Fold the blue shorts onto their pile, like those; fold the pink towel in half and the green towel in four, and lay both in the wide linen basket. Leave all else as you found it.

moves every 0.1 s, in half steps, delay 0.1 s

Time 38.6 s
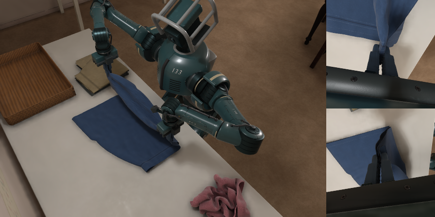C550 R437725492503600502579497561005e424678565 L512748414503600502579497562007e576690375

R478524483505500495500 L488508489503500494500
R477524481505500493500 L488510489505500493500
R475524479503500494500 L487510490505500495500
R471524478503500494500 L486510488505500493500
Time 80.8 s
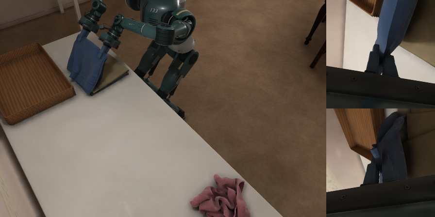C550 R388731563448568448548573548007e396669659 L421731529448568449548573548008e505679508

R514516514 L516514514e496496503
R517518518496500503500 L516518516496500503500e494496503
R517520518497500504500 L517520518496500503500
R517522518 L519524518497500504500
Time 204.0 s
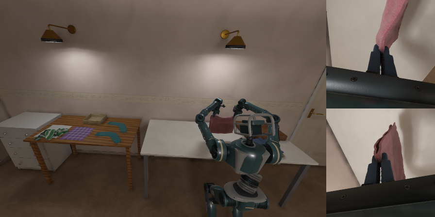C523 R708667588502596529496529404005e757636521 L649667591501596529496529404005e593647536

B501494500
B502491500
B503488500
B504485500
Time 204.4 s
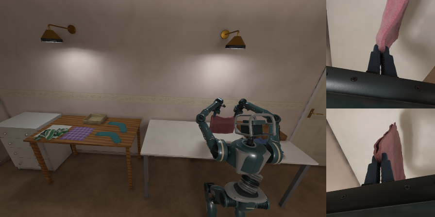C523 R710667589502596529496529404005e759636522 L651667591501596529496529404005e595647536

B504482500
B505479500
B506476500
B506473499
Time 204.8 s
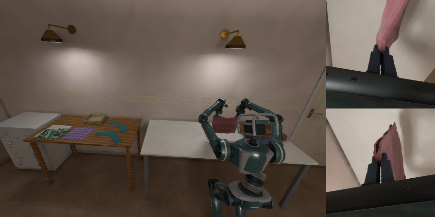C523 R718667590502596529496529404005e770636524 L660667593501596529496529404005e605647538

B507471499
L500498500 B507469500
B508467500
B508465500
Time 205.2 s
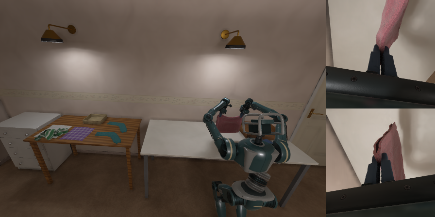C523 R730667592502596529496529404005e779636525 L671667595501596529496529404005e615647540

B509464500
B509463500
B509462499
B509461499
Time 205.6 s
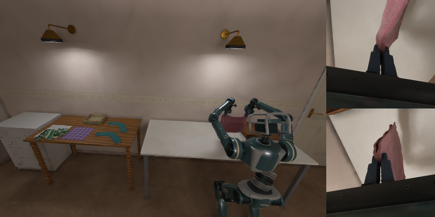C523 R745667595502596529496529404005e795636528 L686667598501596529496529404005e630647543

B510460500
B510459500
B510459500
B509460499
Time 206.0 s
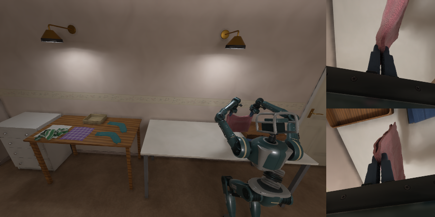C523 R765667599502596529496529404005e816636532 L706667602501596529496529404005e652647548

B509461499
B509461500
B509462500
B509463500
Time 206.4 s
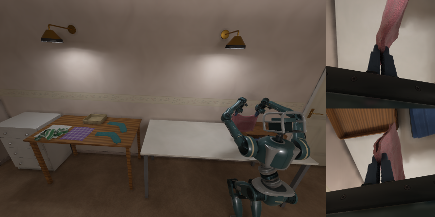C523 R780667601502596529496529404005e829636534 L721667604501596529496529404005e665647550

B509465500
B508466500
B507468499
B507470499
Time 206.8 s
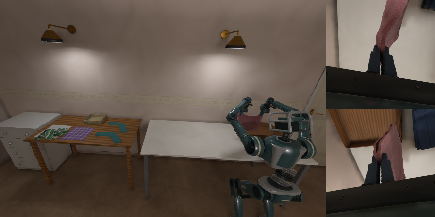C523 R797667605502596529496529404005e848636538 L738667608501596529496529404005e683647553

B507473500
B506475500
B505478500
B504481500
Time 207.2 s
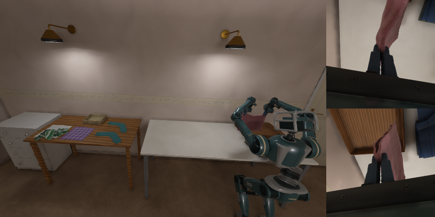C523 R808667607502596529495529404005e859636540 L750667610501596529496529404005e694647556

B504484500
B503486500
B503489500
B502493500
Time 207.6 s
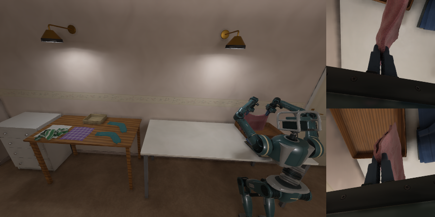C523 R815667608502596529495529404005e865636541 L757667611501596529496529404005e701647557

B501496500
hold
hold
B500499500
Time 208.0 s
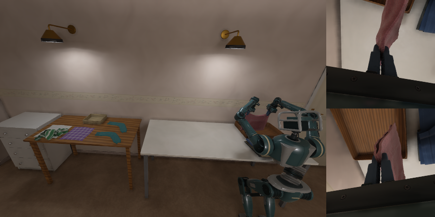C523 R817667608502596529496529404005e866636541 L758667611501596529496529404005e702647557

B501497500
B501496500
B501495500
B501495500
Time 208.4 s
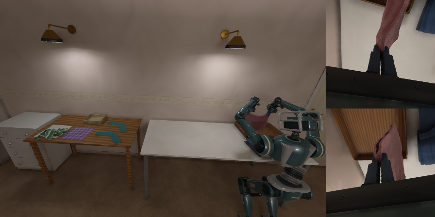C523 R818667609502596529495529404005e867636541 L759667611501596529496529404005e703647557

B502494500
B502493499
B502492500
B502492500
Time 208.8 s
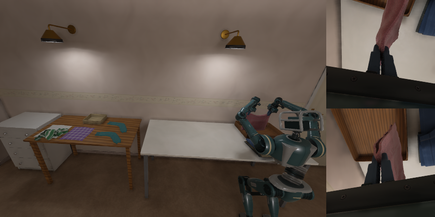C523 R821667609502596529495529404005e870636542 L762667612501596529495529404005e706647558

B502491500
B502491500
B502490500
B502490500
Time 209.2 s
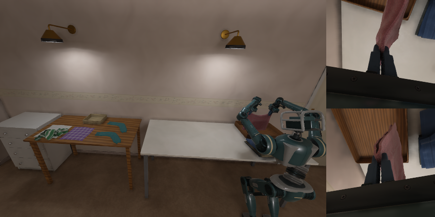C523 R825667610502596529495529404005e874636543 L766667613501596529496529404005e710647558

B502490500
B503490500
B503489500
B503489500
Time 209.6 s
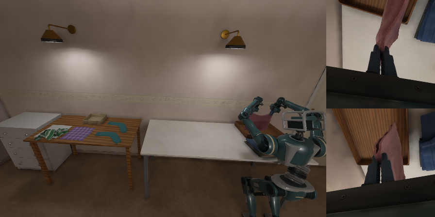C523 R829667610502596529495529404005e879636543 L770667613501596529496529404005e714647559

B502489500
B502489499
B502490500
B503490500
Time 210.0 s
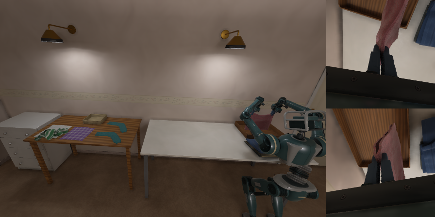C523 R833667611502596529495529404005e882636544 L775667614501596529495529404005e718647560

B503490500
B502491500
B502491500
B502492500
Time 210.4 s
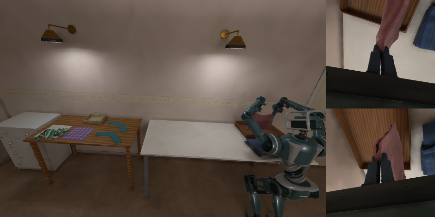C523 R838667612502596529495529404005e888636545 L779667615501596529495529404005e723647561

B502492500
B502493500
B501494500
B501495500
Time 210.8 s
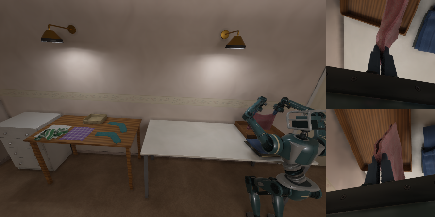C523 R841667613502596529495529404005e890636545 L782667616501596529495529404005e726647561

B501496500
B501497500
B501497500
hold
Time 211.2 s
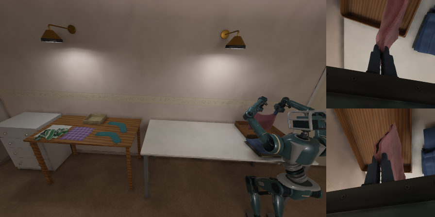C523 R843667613502596529495529404005e892636546 L784667616501596529495529404005e728647562

hold
hold
hold
hold
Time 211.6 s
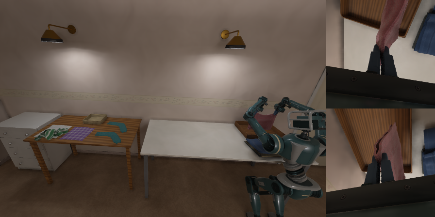C523 R843667613502596529495529404005e892636546 L784667616501596529495529404005e728647562

hold
hold
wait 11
R503500503 L503500503
R506500508503500500500 L506500508503500500500
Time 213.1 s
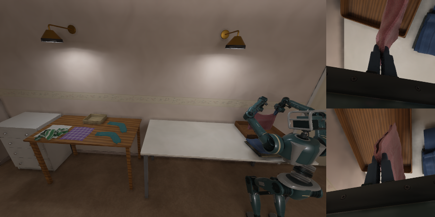C523 R843667613502596529495529404005e892636546 L784667616501596529495529404005e728647562

R512502513506500500500 L512502513506500500500
R517502517508500500500 L514502518508500500500
R520502523508500500500 L517504523508500500500
R523502526508502500500 L521504527510500501500
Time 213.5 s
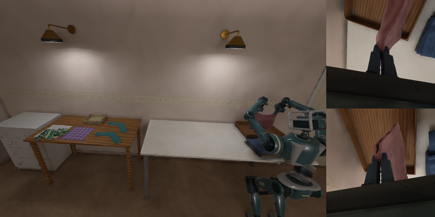C523 R846667616502594533496533406005e894637546 L787667619502594533496533406005e730647563

R526504531511502499500 L527506532511502499500
R529506534513500501500 L528506535514500499500
R533508538514500499500 L532506539514500499500
R536510540514500499500 L535508542516500501500
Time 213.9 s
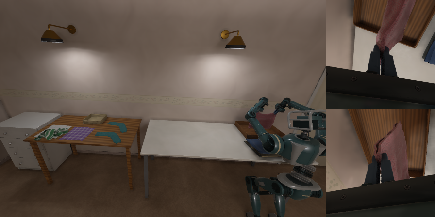C523 R852669624502591541495541409004e897640546 L793668627502591541496541409005e736648565

R538510545517500499500 L536510543517502499500
R539510546517500499500 L537512546517500499500
R541512547517500499500 L537512549517500499500
R542512549520502499500 L541514550520500499500e536506508
